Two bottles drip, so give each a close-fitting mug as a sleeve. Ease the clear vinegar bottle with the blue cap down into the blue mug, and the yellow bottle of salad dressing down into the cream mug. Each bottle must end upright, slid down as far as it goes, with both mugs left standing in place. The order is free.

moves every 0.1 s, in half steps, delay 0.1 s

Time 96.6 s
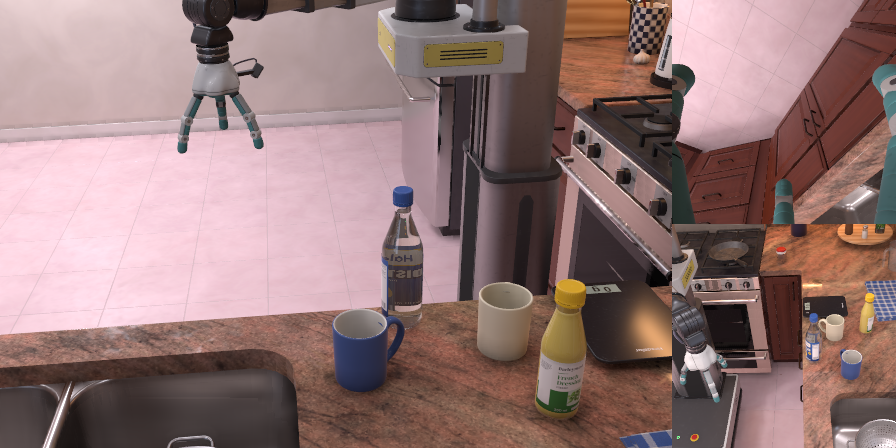C526 R439622592500600500510500400142t500418647i571541647m429541647e457561608

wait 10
R500494500
R500480500e500480500
R500466500e500466500
R500460500e500460500
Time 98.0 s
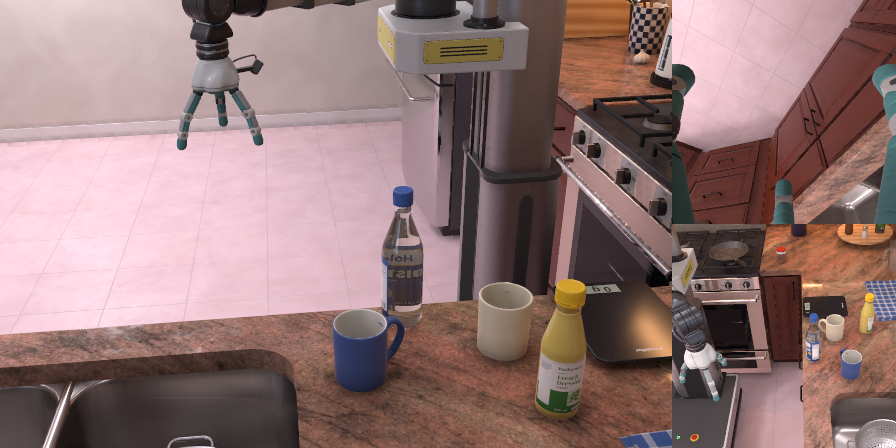C526 R439619592500600500510500400142t500418647i571541647m429541647e457559608

R500466500e500466500
R500482500e500482500
hold
hold
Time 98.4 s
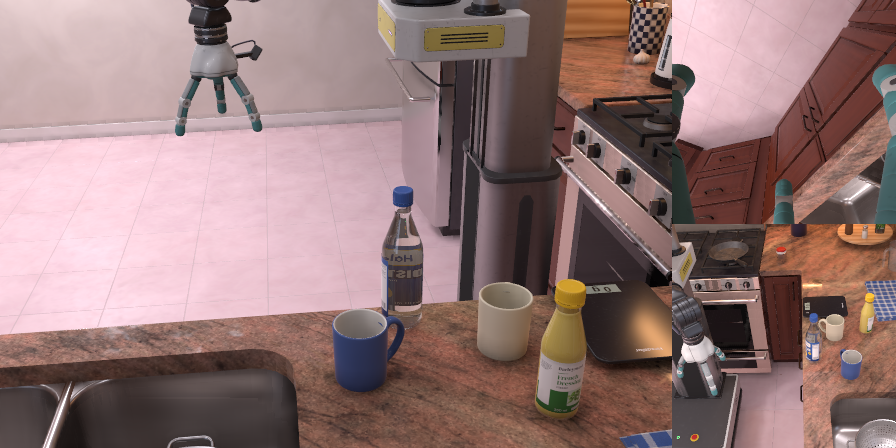C526 R439614592500600500510500400142t500418647i571541647m429541647e457552608

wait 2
R519500485498498501500t500503500i498499500m502499500
R538500464t500506500i495497500m505497500
R557500446496500501500t500509500i492495500m508495500
R568500434491502502500t500510500i491495500m509495500
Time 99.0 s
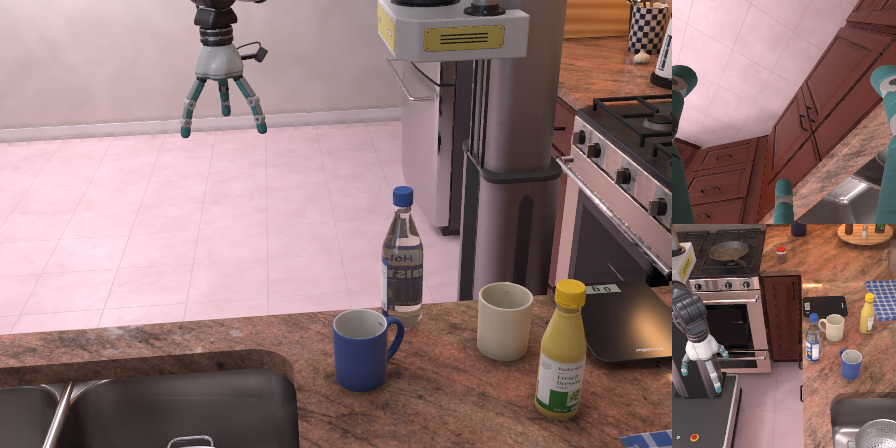C526 R443614588499600499511499401142t500421647i568539647m432539647e461552606

R575498431488504502500t500509500i491495500m509495500
R577498430488506502500t500507500i491495500m509495500
R576498428486510501500t500506500i491495500m509495500
R576496428486512501500t500505500i491495500m509495500
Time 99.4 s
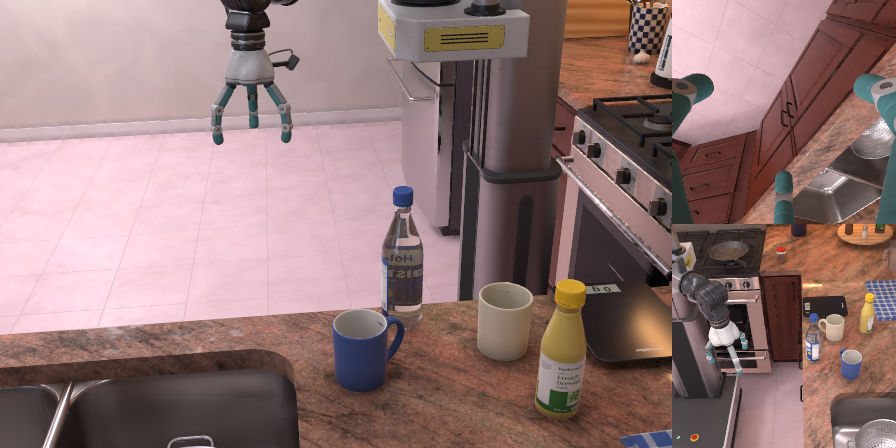C526 R459613573497600492508492401117t500433647i557533647m443533647e475552597

R577496430486512501500t500506500i491495500m509495500
R575496431486514499500t500507500i491495500m509495500
R575494431486514499500t500508500i491494500m509494500
R574494429486514499500t500508499i490494498m510494498
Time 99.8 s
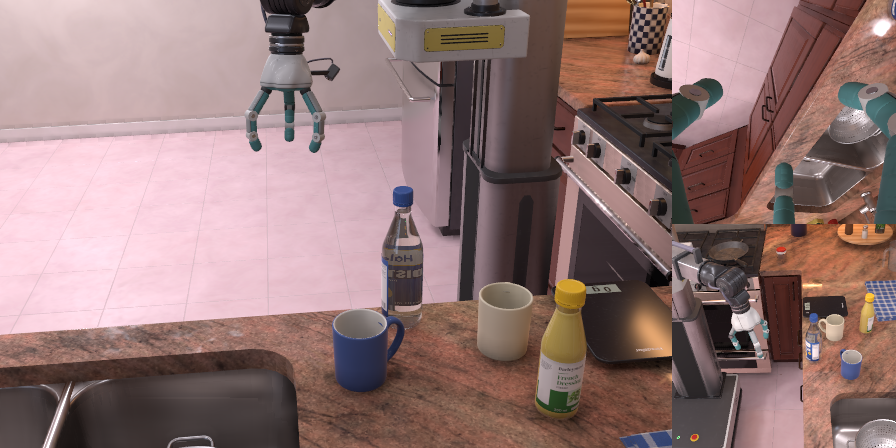C526 R476613557495598482498482402096t500440647i547527647m453527647e490552589

R574494429486512499500t500508499i490494494m510494494
R574494429487510500500t500508500i494497497m507496495
R574494429489508499500t500508500i496498496m504498496
R577494430490504498500t500509497i498499497m502499497
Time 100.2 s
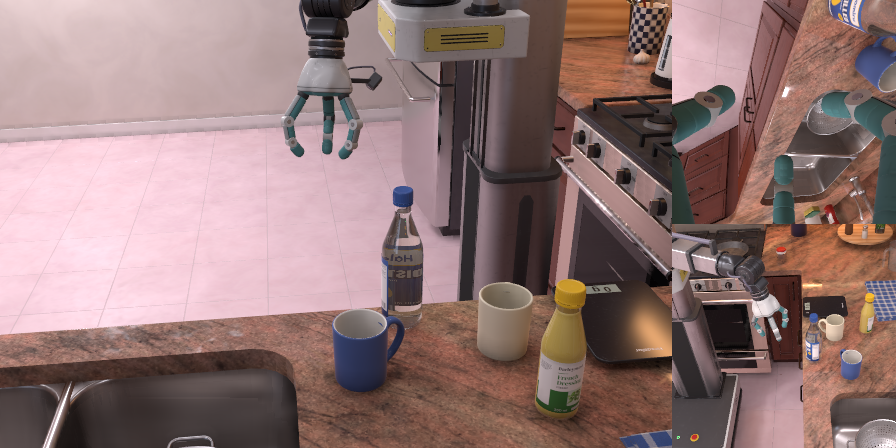C526 R492611541493596473489473404071t500450646i535520643m465520643e505552580

R575496431493500498500t500507496i499499499m501500500
R574496429493498498500t500509499i489494495m510494495
R574496429493498498500t500501499i500500499m500500499
R572496431494498499500t500503497i501500500m499500500
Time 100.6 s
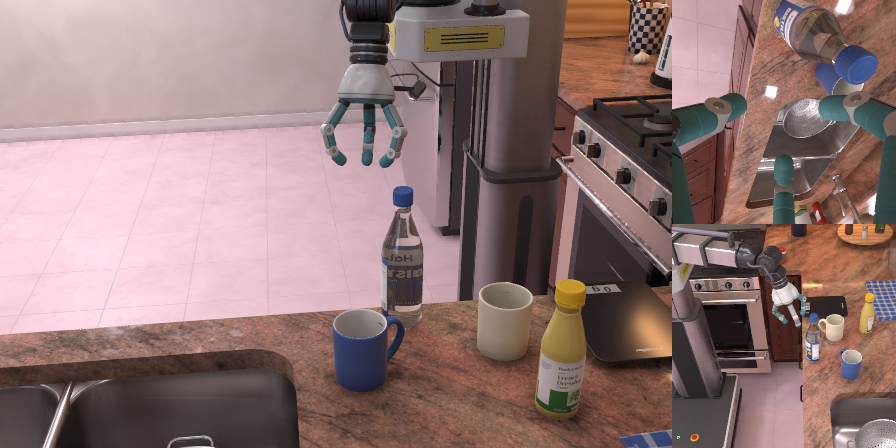C526 R508610525494595468487467406059t500460643i532518641m468518640e518552568

R560496444496498498500t500509497i493496498m507496498
R542498460t500499499i502501500m498501500
R520498481t500500499i500500499m500500499
Rt500496498i506504501m494504501
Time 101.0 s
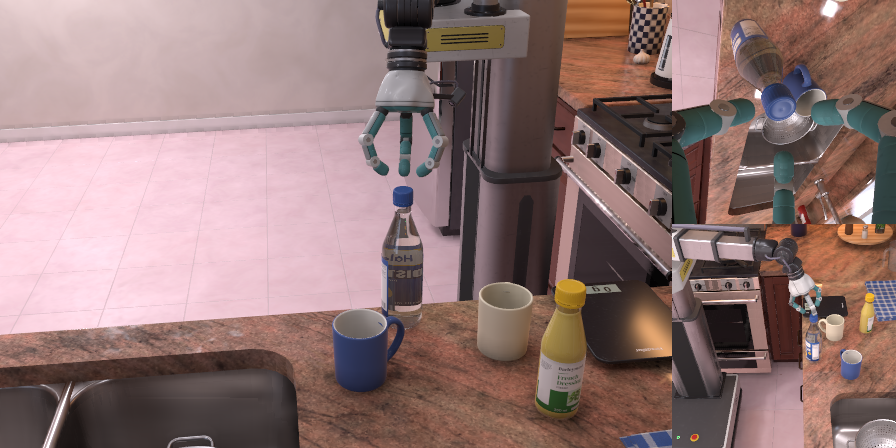C526 R522610513495594465488465407047t500466641i527515639m473515638e528552558

hold
hold
R500500500t500499500
R500508500e500510503
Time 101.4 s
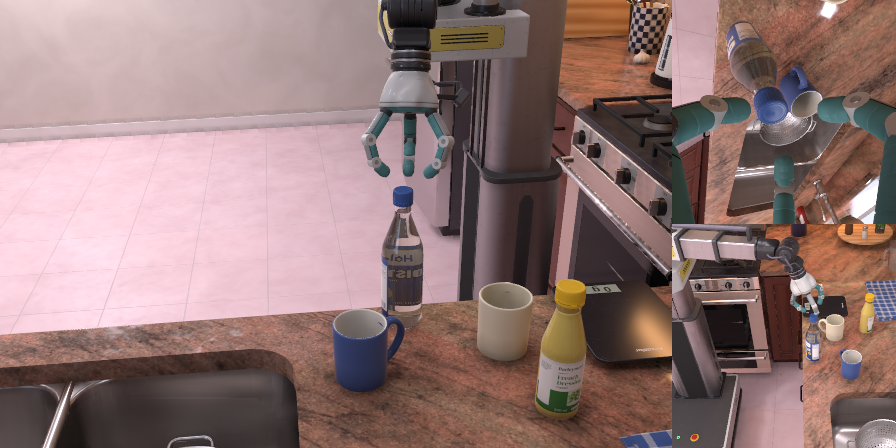C526 R522610512495594465488465407058t500463639i532519639m468519639e529552557

R500524500e500526503
R500542500e500538500
R500552500e499544498
R500556500e500544497
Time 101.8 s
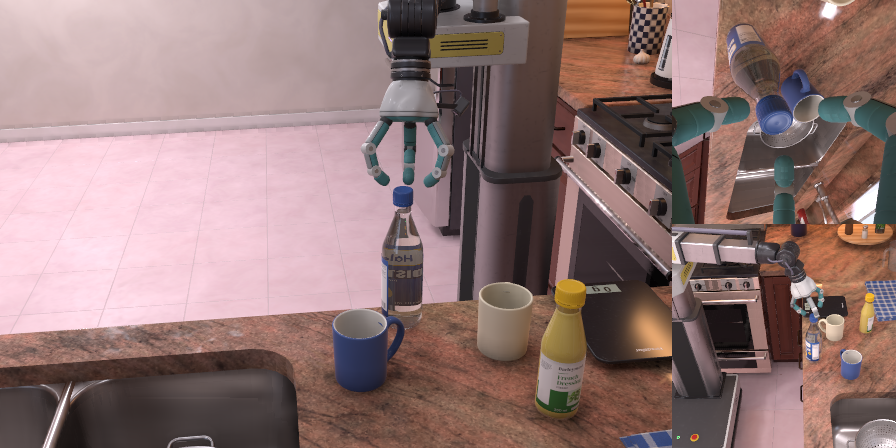C526 R522613512496594465488465407059t500462640i533519640m467519639e529557557

R500554500497500500500e499544498
R500546500e501544504
R498530501e502534509
hold
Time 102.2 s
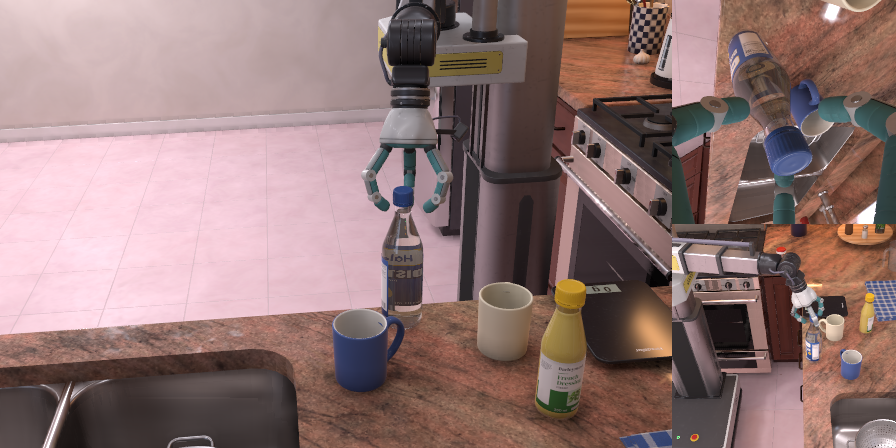C526 R522625512496594465488465407059t500462640i533519640m467519639e529567557

hold
hold
R500500500
hold
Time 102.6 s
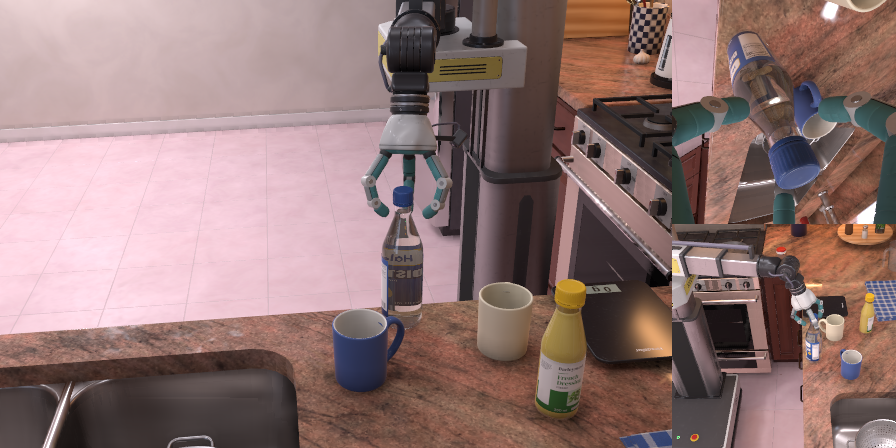C526 R522626512496593465488464407059t500462640i533519640m467519639e529569558

Rt500503496i497498496m503498496
R496500498t500506493i496497494m504497494
R492500496t500505494i496497494m504497494
R492500496i496498496m504498496
R495500497i496498498m504498498
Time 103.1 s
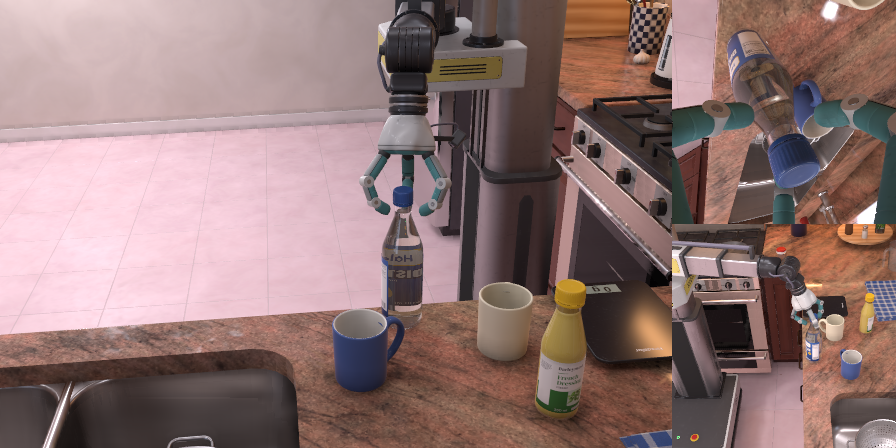C526 R522626512496593465488464407051t500467635i529517635m471517635e528569557

R496500498i496498500m504498500
Rt500501500i496497500m504498500
Rt500503500i496497500m504498500
Rt500504500i495497500m504498500
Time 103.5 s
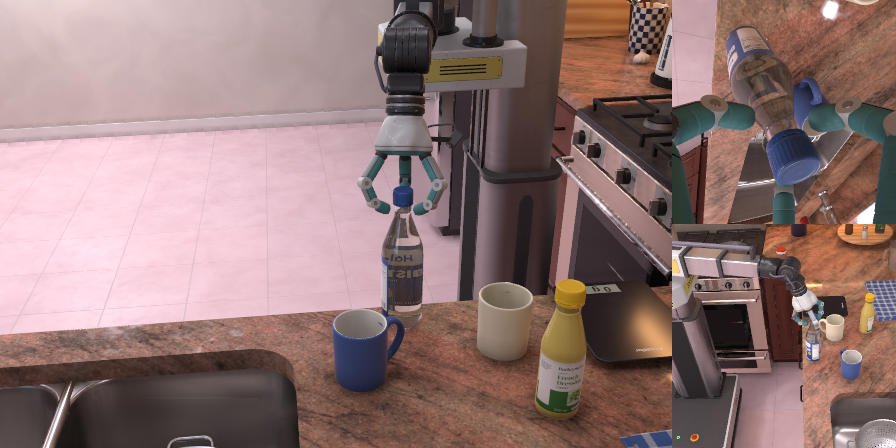C526 R520626511496593465488464407044t500468633i525514633m475514632e527569557

Ri495498500m504498500
Rt500503500i495498500m504498500
Rt500505500i495498500m504497500
Rt500505500i495497500m504497500
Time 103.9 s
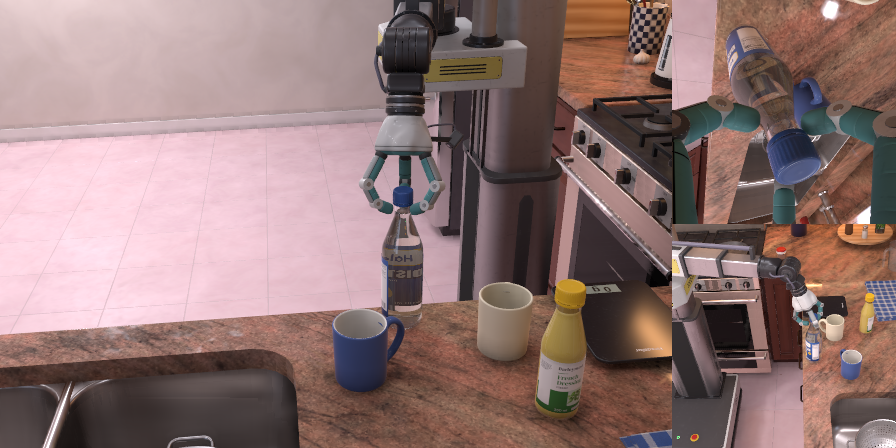C526 R520626511496593465488464407034t500472633i520511633m479512632e527569557

Rt500505499i500500499m504497500
Rt500505499i501500499m504498500
Rt500504500m500501500
Rt500505497i489494494m508495494
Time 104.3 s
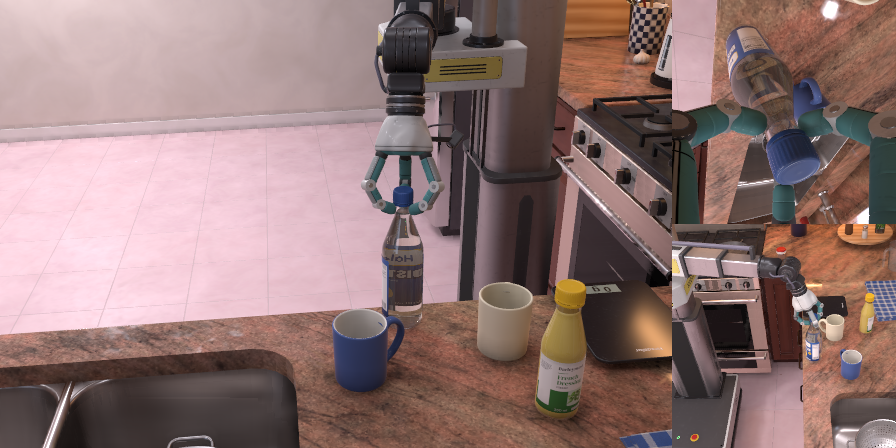C526 R521626511496593465488464407026t500477633i518510633m483509633e527569557

R500500500t500511492i480488486m516490486
Rt500513490i478487483m519488484
Rt500513491i480489485m518490486
Ri481489486
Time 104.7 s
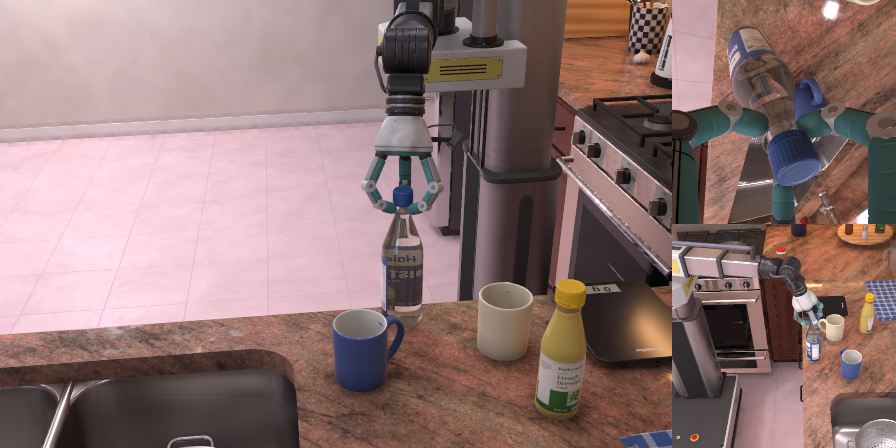C526 R520626511496594465488465407023t500478632i516509632m484508631e527569556

R500496500
R500486500m519491487e503488503
R500470500e503472503
R501454502t500516490i480487483m521492485e502460506
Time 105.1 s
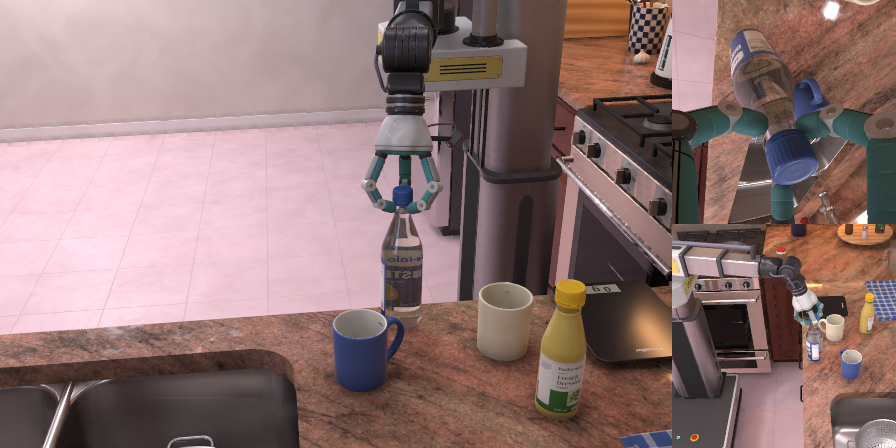C526 R520626511496594465488465407022t500478632i515510632m484506631e527568556

R501438504t500517488i478486479m523492482e503456513
R499434506t500519486i476485476m525491479e503456516
R500436503t500518487e502456512
R500440500503500500500e501456504
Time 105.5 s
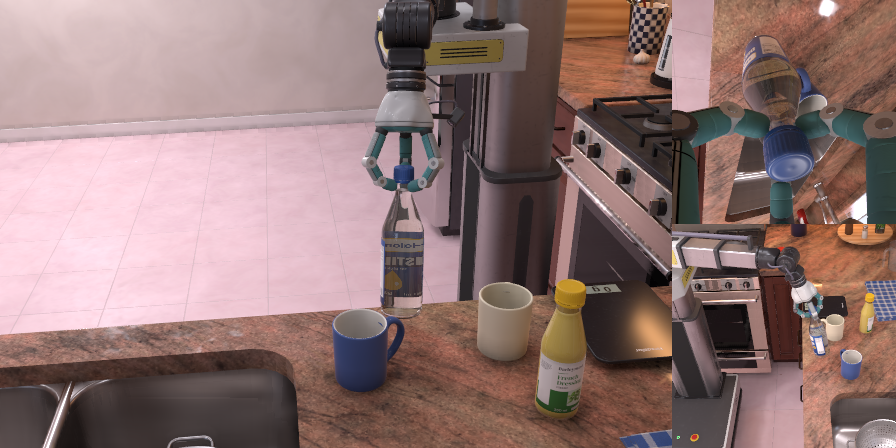C526 R521615511495593463488463408020t500480631i515509633m485506632e527558558

R501440502e501456504
R501440504e501456504
R501444504e500456503
R500454503e498456494
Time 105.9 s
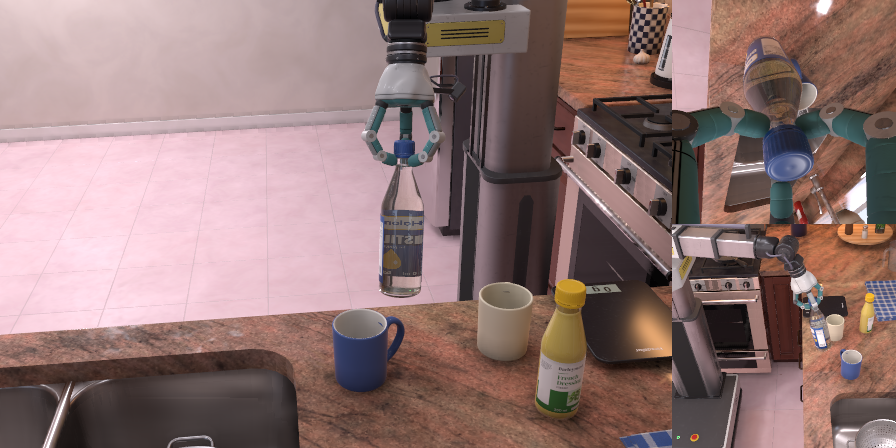C526 R521607511495593463488462408020t500480632i515509633m485506632e528548558

R500470503e498474491
Re499494496
Rm525492479
hold
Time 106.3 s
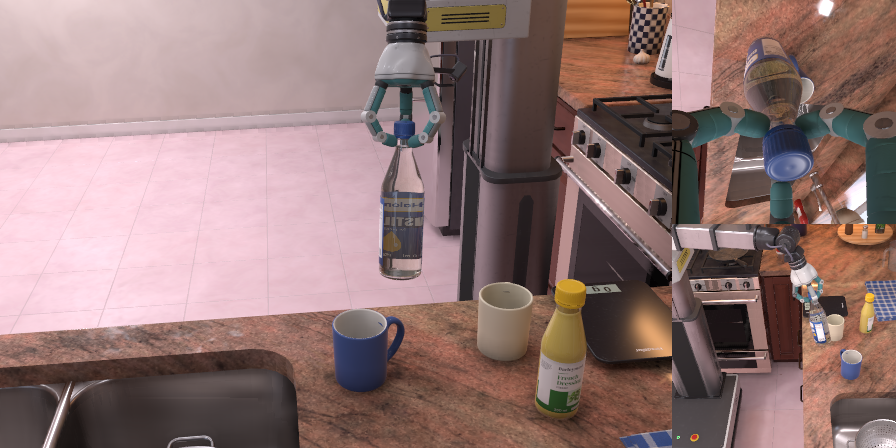C526 R520599511495593465488464407020t500480632i515509633m485506632e527542557

R501498502
hold
R496498495
R490498485
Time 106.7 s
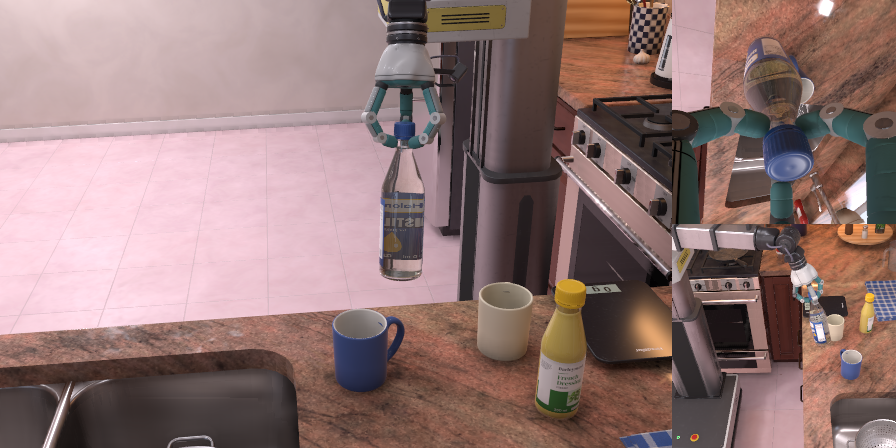C526 R521600511495593465488464407020t500480632i515509633m485506632e527542557

R483498470498502501500
R476498458i476484476m526493479
R471498449499504498500
R468498441499504498500
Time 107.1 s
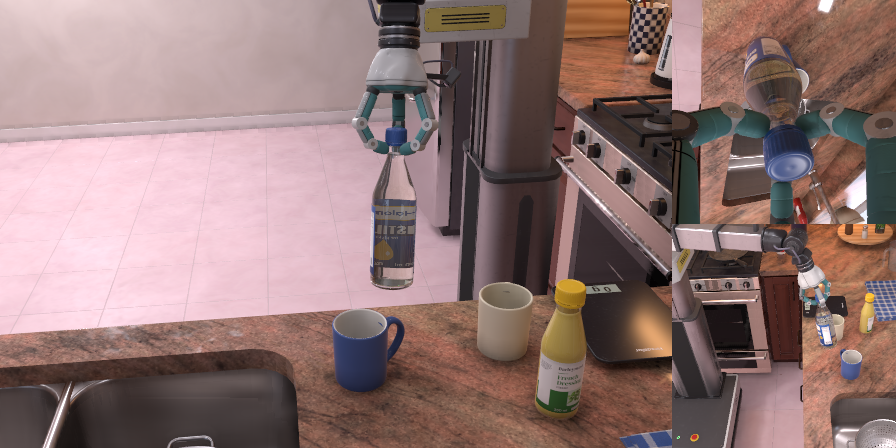C526 R516600503495593465487464407020t500480632i515509633m485506632e525542550

R466498440
R466498440500502500500
R469498446500504500500
R475498453
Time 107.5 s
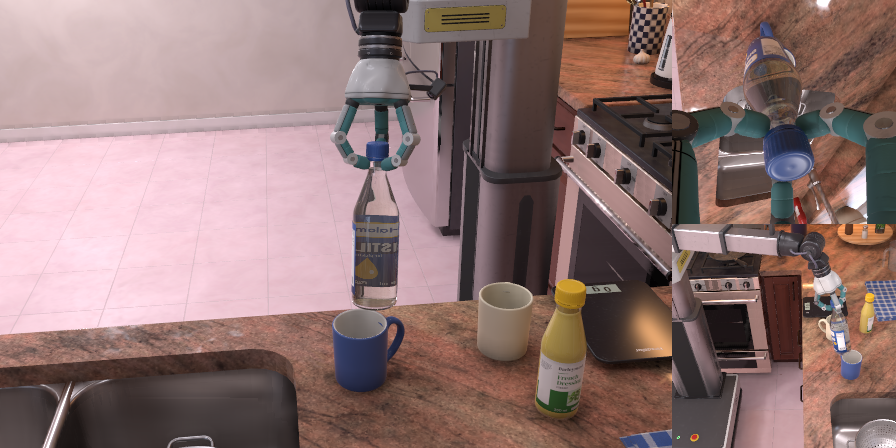C526 R509600489495594466484465408020t500480632i515509633m485506632e518542536

R482498465498502501500
R488498479
R494498492
R497496500
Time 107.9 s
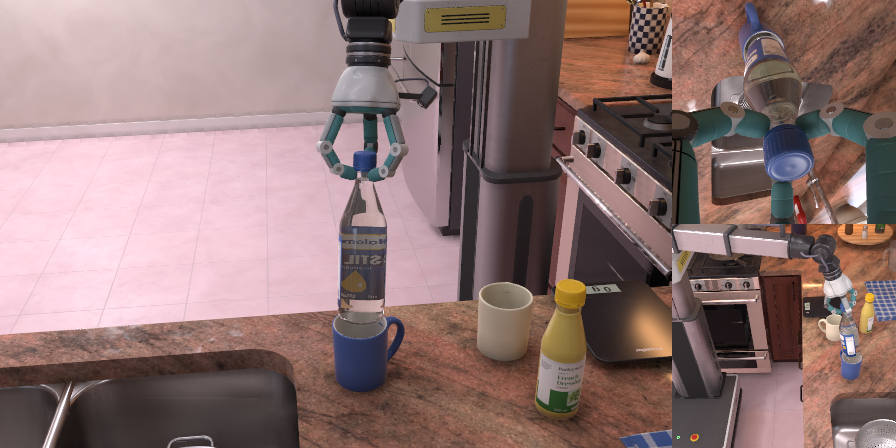C526 R505600482494594466483465408020t500480632i515509633m485506632e514542527

Ri476483475m526494479
hold
hold
hold
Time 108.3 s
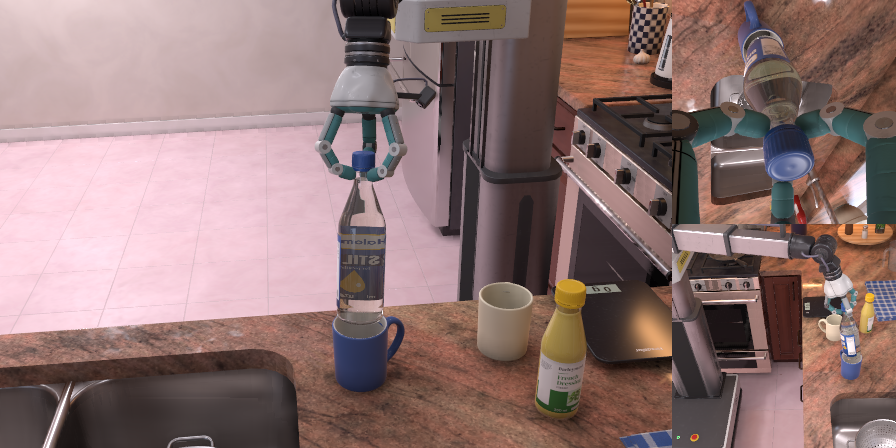C526 R505600482494594466483465408020t500480632i516509633m485507632e514542527

hold
R501498504500500500500
hold
hold
hold
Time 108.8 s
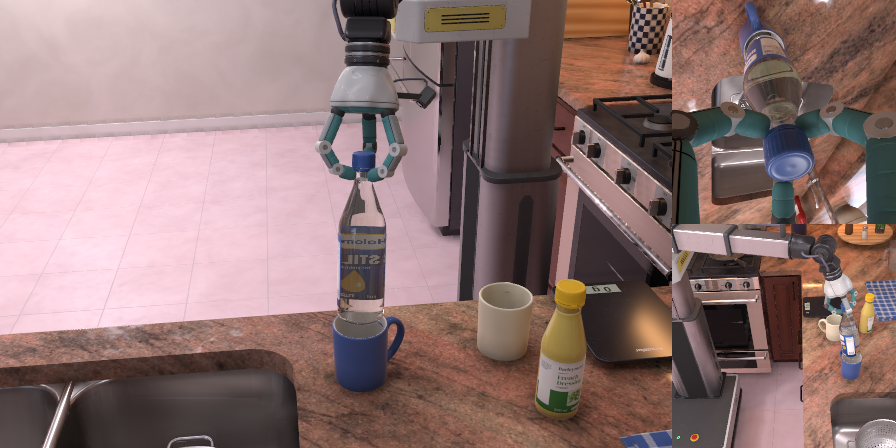C526 R505600482494594466483466408020t500480632i516509633m486507632e514542527

R500500500502500499500
R497502497504500499500
R496504493507500499500
R495504491509500498500
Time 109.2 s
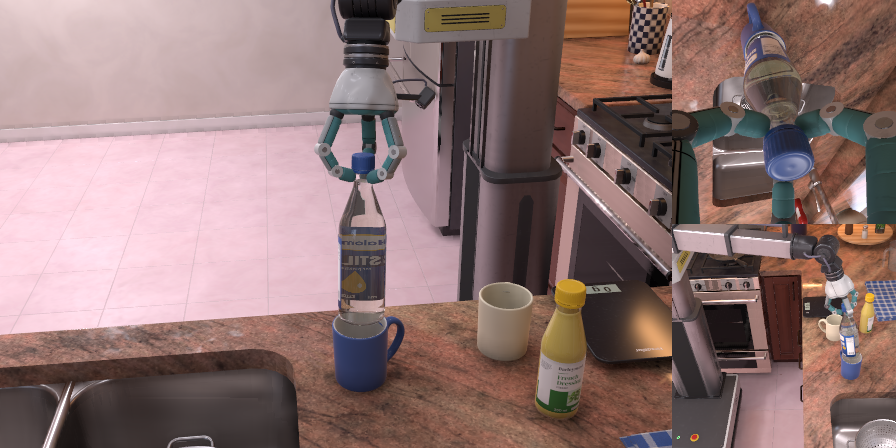C526 R504600481495595469483468407020t500480632i516509633m486507632e514542525

R497504490510500497500
R497504487513500497500
R497504484513500497500
R497504484515500496500
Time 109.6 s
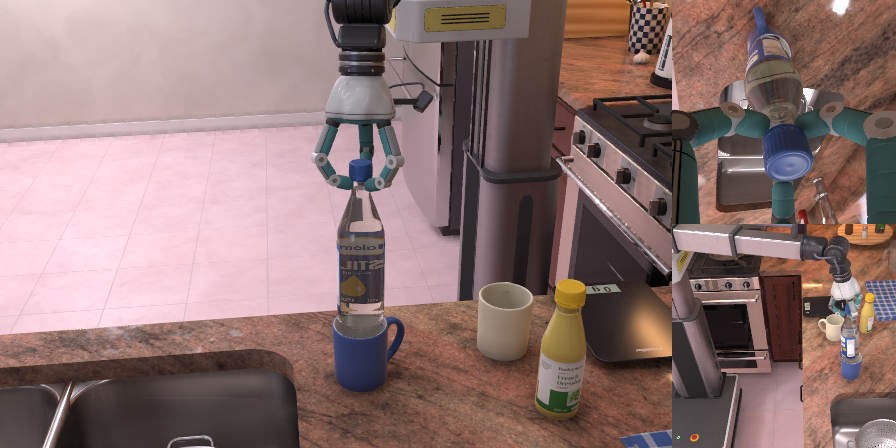C526 R504602479496597476483476404020t500480632i516509633m486507632e512542517

R496504485516500497500
R496504485514500499500i475484474m525493480
R498502488513500497500
R498502491510500497500
